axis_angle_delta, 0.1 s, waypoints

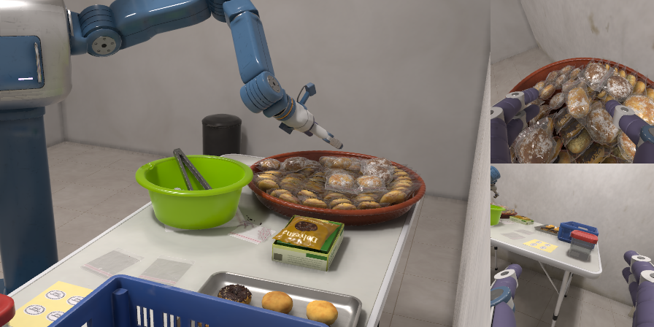R 591 -327 122, 55 84 -6, 81 -51 29, 126, tips 0 -75 146, 12 74 147, -12 74 147. L 394 695 159, -21 81 -55, 98 16 -14, 85, tips 0 52 145, 12 -50 147, -12 -50 147. Camera 1545 16 532, -88 36 -32, 38 93 1

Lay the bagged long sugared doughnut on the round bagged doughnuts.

done
